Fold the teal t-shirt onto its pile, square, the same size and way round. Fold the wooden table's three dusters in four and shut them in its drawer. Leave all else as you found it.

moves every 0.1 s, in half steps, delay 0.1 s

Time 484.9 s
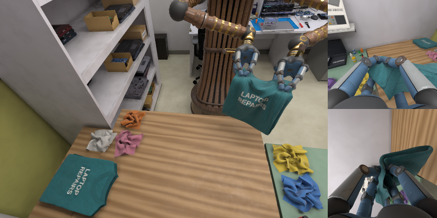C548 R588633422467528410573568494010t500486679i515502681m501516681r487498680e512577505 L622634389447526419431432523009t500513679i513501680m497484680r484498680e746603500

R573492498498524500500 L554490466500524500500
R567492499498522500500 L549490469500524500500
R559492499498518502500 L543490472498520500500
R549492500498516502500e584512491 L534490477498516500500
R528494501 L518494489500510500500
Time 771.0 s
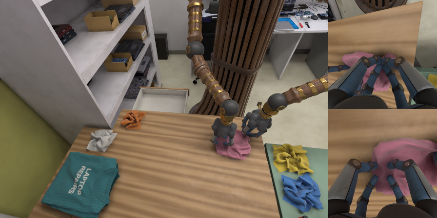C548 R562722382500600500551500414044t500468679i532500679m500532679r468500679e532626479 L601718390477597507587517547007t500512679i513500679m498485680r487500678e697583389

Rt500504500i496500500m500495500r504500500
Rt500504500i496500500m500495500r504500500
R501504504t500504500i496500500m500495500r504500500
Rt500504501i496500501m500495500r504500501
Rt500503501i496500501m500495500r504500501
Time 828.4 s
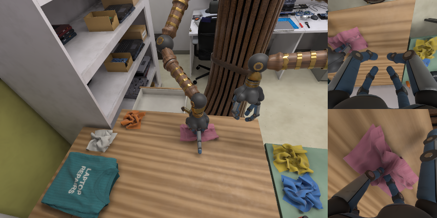C548 R528721397500600500600500500002t500495681i642500661m500515680r354500658e488616488 L585674389494598481589514544044t500532679i532500679m500468679r468500679e685576375

Rt500524483i494500505m500466477r508500506
Ri494500505r508500506
Ri493500505r508500506
Rr508500505
Ri496500503r508500505
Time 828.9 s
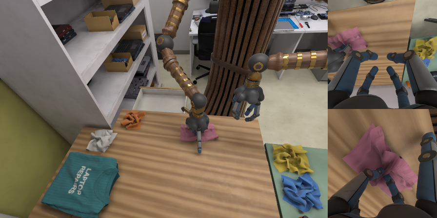C548 R528721397500600500600500500000t500494679i633500668m500514679r365500666e489616488 L585674389494598481589514544044t500532679i532500679m500468679r468500679e685576375

Ri495500503r508500505
Ri497500502r508500505
Rr509500505
Ri498500501
Ri498500501r505500502
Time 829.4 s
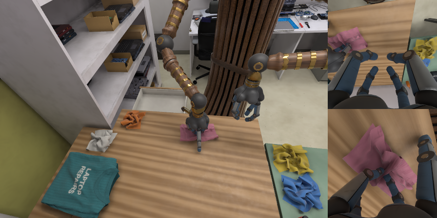C548 R528721397500600500600500500000t500494679i628500672m500514679r378500674e489616488 L585674389494598481589514544044t500532679i532500679m500468679r468500679e685576375

Rr504500501
Ri498500501r503500501
Ri497500501
Ri497500501
R502506502i497500502
R502504502i495500502
Ri496500502
Ri498500501
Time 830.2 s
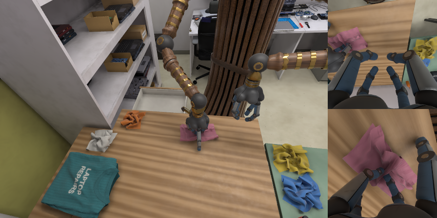C548 R528721397500600500600500500000t500494679i621500675m500514679r384500677e489616488 L585674389494598481589514544044t500532679i532500679m500468679r468500679e685576375

Ri497500501
Ri498500501
hold
Ri499500500
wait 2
R501498504
R501486504
R500474502
R500466502
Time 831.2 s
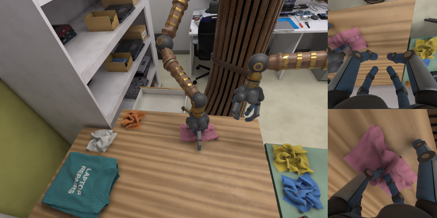C548 R528720397500600500600500500000t500494679i616500677m500514679r384500677e488616488 L585674389494598481589514544044t500532679i532500679m500468679r468500679e685576375

R501464504
R499462504
R499462504
R502464502
R500468502
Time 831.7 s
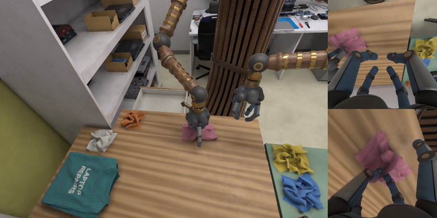C548 R528710397500600499600500500000t500494679i616500677m500514679r384500677e484614489 L585674389494598481589514544044t500532679i532500679m500468679r468500679e685576375

R500472502
R499480504
hold
hold
R502498502
hold
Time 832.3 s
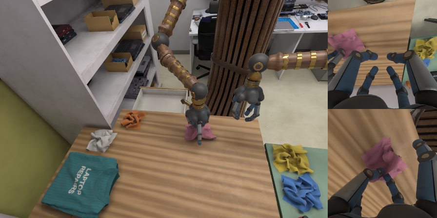C548 R528705397500600500600500500000t500494679i616500677m500514679r384500677e482612489 L585674389494598481589514544044t500532679i532500679m500468679r468500679e685576375

hold
R502498502
hold
hold
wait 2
R500486502
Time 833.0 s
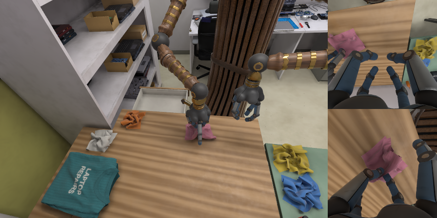C548 R528705397500600500600500500000t500494679i616500677m500514679r384500677e483612489 L585674389494598481589514544044t500532679i532500679m500468679r468500679e685576375

R500472502500500498500e491486492
R500464502
R497460504
R499458504
R500458502
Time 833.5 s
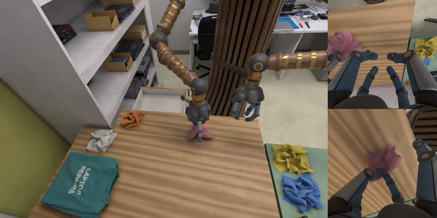C548 R528696397501600500600499500000t500494679i616500677m500514679r384500677e480610489 L584674389494598481589514544044t500532679i532500679m500468679r468500679e685576375

R500462502
R500470502
R500482502
hold
hold
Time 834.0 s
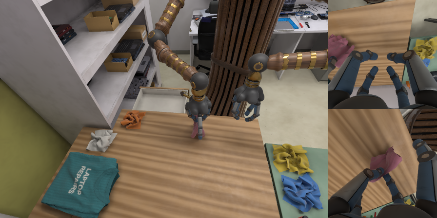C548 R528689397501600500600499500000t500494679i616500677m500514679r384500677e478607489 L585674389494598481589514544044t500532679i532500679m500468679r468500679e685576375

hold
hold
hold
R499500504
hold
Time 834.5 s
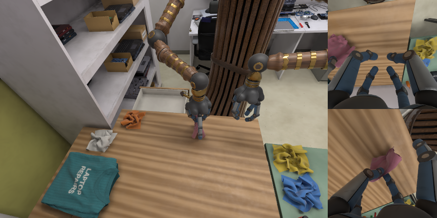C548 R528689397501600500600499500000t500494679i616500677m500514679r384500677e478607488 L585674389494598481589514544044t500532679i532500679m500468679r468500679e685576375

R499498504
hold
hold
hold
hold
